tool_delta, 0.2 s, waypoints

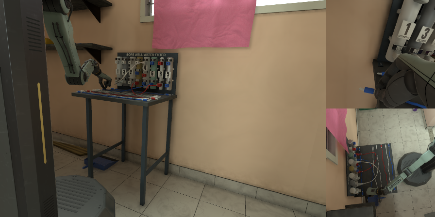R -507 149 1535, -15 92 36, 76 -12 64, 0, tips 20 50 147, 22 63 149, 8 53 83, -13 49 73. Base. Camera 887, 1 20 98, 100 -5 0

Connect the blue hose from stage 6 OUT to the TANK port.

R508497508503515496500t500499500i500501500m500500497r500501498 B500500500
